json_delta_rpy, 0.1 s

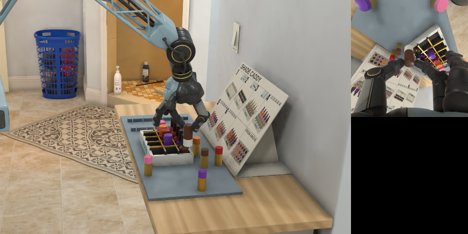R 692 -247 162, 24 25 -94, -63 78 4, 23, tips 0 -25 176, 30 98 175, 0 22 178, -30 100 175. Camera 105 -1649 738, 34 88 -34, 94 -35 4

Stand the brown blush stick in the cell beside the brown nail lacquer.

{"arm": {"position": {"x": -8.1, "y": 14.5, "z": -2.4}, "rotation": {"roll": 0.0, "pitch": 0.0, "yaw": 0.3}, "grip": 0.05, "index": {"index_x": 0.0, "index_y": -1.0, "index_z": 0.1}, "middle": {"middle_x": 0.0, "middle_y": 1.0, "middle_z": 0.5}}}
